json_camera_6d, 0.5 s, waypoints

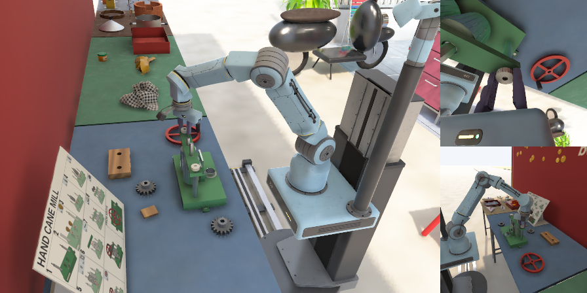R -142 -69 1295, -5 81 58, -84 -35 42, 26. Base. Camera 1650, 5 -82 -57
{"arm": {"position": [-0.142, -0.069, 1.295], "rotation": [-0.541, 0.468, -0.699, -0.840, -0.347, 0.417], "gripper": 0.026}, "base": [0.000, 0.000, 0.000]}

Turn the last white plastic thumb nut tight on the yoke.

{"arm": {"position": [-0.129, -0.070, 1.300], "rotation": [-0.985, -0.131, 0.112, 0.166, -0.554, 0.815], "gripper": 0.016}, "base": [0.000, 0.000, 0.000]}
